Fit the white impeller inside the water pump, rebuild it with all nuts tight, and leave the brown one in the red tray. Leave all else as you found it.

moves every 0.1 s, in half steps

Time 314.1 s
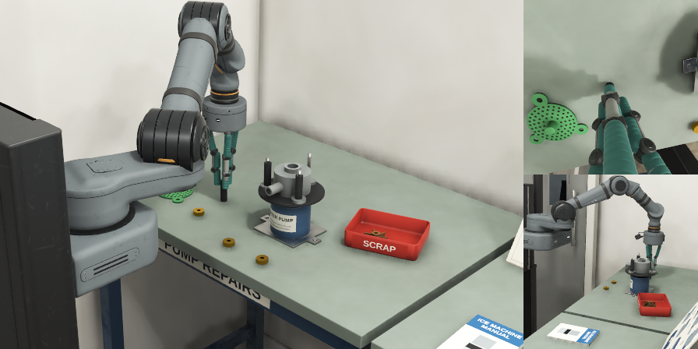C524 R484712711500600500597500476015e476608661

R519450491
R537428480500502500500
R558416466
R575410457
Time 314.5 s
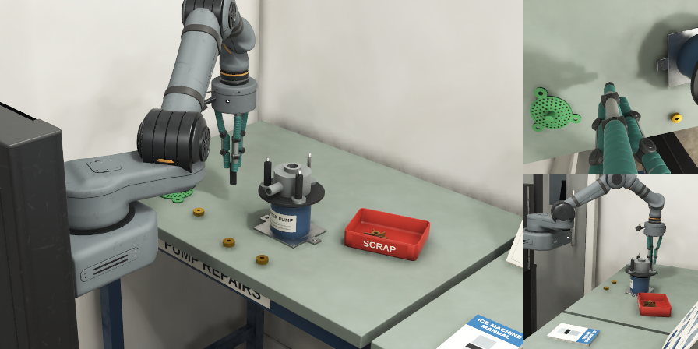C524 R492698707500600501597500475015e480600655

R582412456
R584416455
R586420454
R590422452
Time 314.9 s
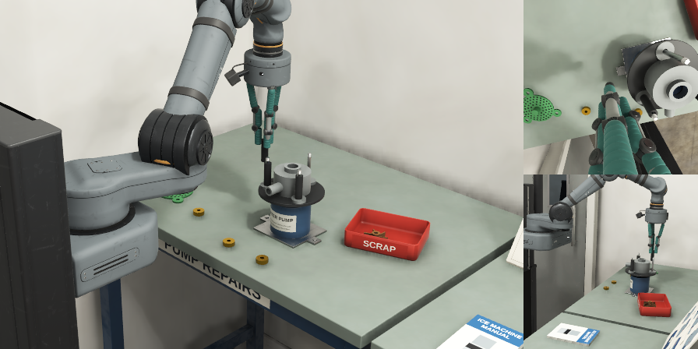C524 R510679697500600501597500475015e488592644

R591426451
R589436454
R573458462
R551484474
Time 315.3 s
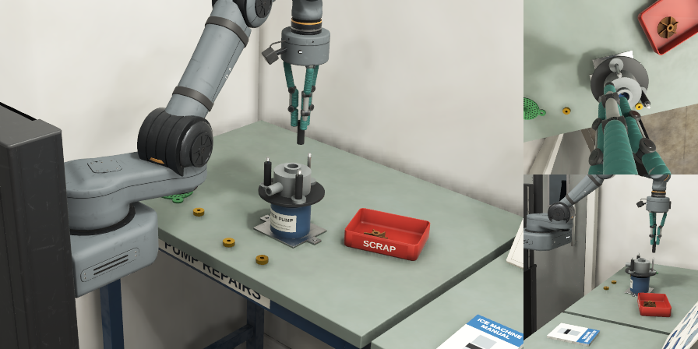C524 R528665687500600500597500475015e496590638

R528506488
R508518497500500500500e510510495
R500516500
R500508500
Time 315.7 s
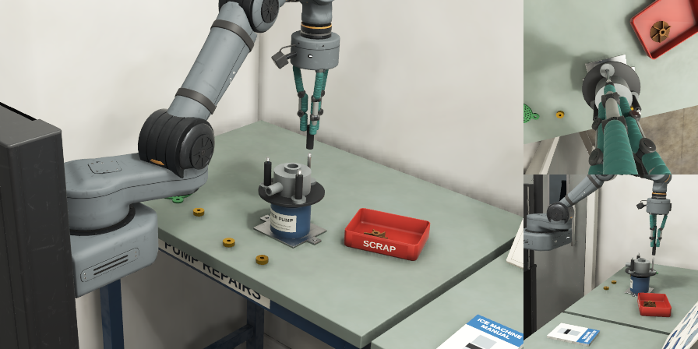C524 R532668685500600500597500475015e498592637

hold
hold
hold
hold
R500506500
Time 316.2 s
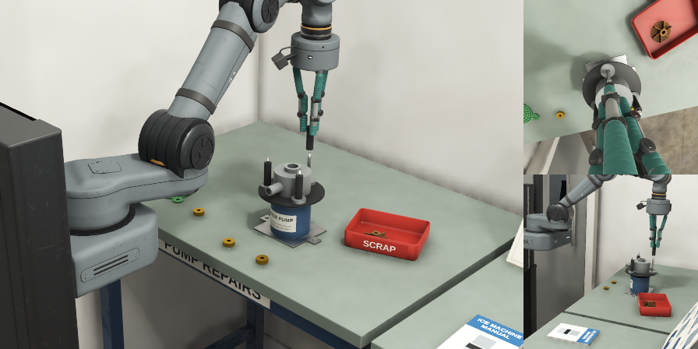C524 R532668685500600500597500475015e498592637

R500514500
R501518499
R500516500
R500514500
